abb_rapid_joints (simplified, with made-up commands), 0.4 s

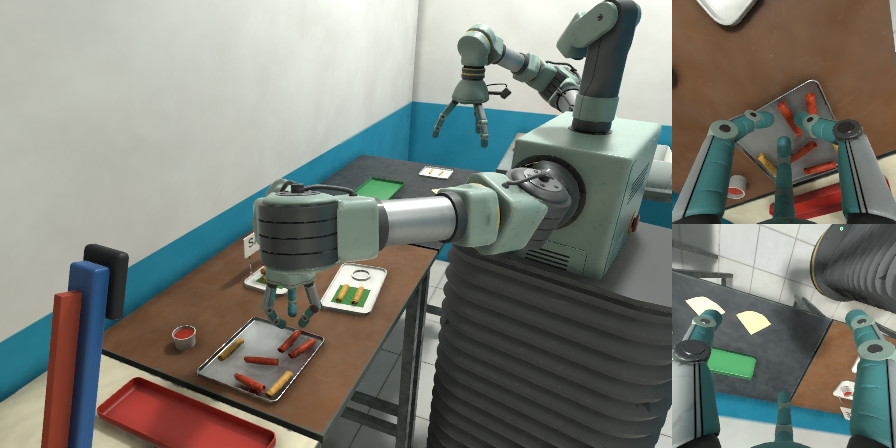R joints 107 63 -77 113 -130 146 86, 398 -337 272, 0 0 -100, 0 100 0, 142, tips 0 -82 147, 71 41 147, -71 41 147. L joints 109 68 -122 119 -117 87 -144, 399 363 55, 0 0 -100, -98 -22 0, 28, tips 0 22 146, 19 -11 147, -19 -11 147. Torso joints 309. Base. Camera -164 933 628, 57 -71 -42, -78 -63 1
T_ROB_R: MoveAbsJ [106.7,62.7,-77.1,112.6,-130.0,146.4,85.7], v10, fine, tool0;
T_ROB_R: g_MoveTo 142.1;
T_ROB_R: Set_thumb [0.0,-81.8,146.7];
T_ROB_R: Set_index [70.7,40.8,146.7];
T_ROB_R: Set_middle [-70.7,40.8,146.7];
T_ROB_L: MoveAbsJ [108.8,67.8,-122.2,118.8,-116.6,87.4,-143.9], v10, fine, tool0;
T_ROB_L: g_MoveTo 28.2;
T_ROB_L: Set_thumb [0.0,22.0,146.5];
T_ROB_L: Set_index [19.0,-11.4,146.7];
T_ROB_L: Set_middle [-19.3,-11.0,146.6];
Set_torso [309.5];
Set_base [0.0,0.0,0.0];

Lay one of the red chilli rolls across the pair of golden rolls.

T_ROB_R: MoveAbsJ [105.9,62.8,-76.8,113.1,-130.0,145.8,86.3], v10, fine, tool0;
T_ROB_L: MoveAbsJ [108.2,69.0,-123.8,116.8,-116.7,85.3,-147.1], v50, fine, tool0;
T_ROB_L: g_MoveTo 28.3;
T_ROB_L: Set_thumb [0.0,22.2,146.8];
T_ROB_L: Set_index [18.7,-11.1,147.0];
T_ROB_L: Set_middle [-19.0,-10.6,146.7];
Set_torso [314.0];
Set_base [0.0,-0.1,0.0];
